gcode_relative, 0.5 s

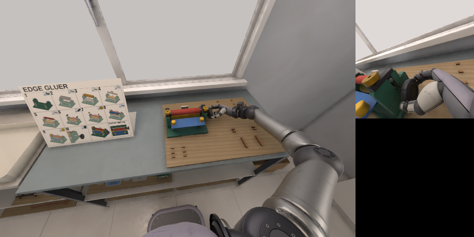R 559 -264 847, -8 93 -36, 99 2 -17, 48, tips 12 9 105, 20 69 105, 5 70 105, -8 36 47. Base. Head -8 49. Camera 129 -14 1331, 65 -10 -75, -15 -99 0

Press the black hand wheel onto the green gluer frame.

G91 G1 X0.5 Y13.8 Z-0.2 A0.0 B0.0 C0.0 S33.3
M100 (thumb) 0.7 0.9 -1.0
